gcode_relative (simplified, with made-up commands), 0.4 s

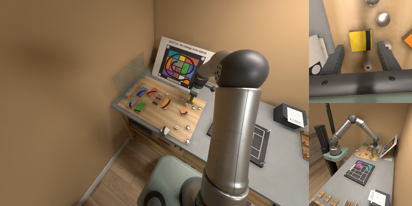R 545 219 60, 0 0 -100, -100 0 0, 56. Base. Camera -7 188 690, 49 30 -82, 53 -85 0

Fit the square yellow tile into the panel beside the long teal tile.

G91 G1 X-0.4 Y1.0 Z-28.8 A0.0 B0.1 C0.5 S56.4
